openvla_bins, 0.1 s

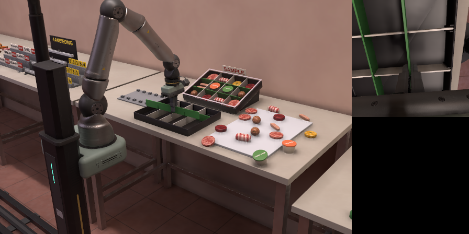R -8 -37 1866, 5 93 37, -64 32 -70, 2. Base. Camera 762, -3 -92 -39

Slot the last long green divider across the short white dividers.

128 129 129 128 128 128 1 128 128 128
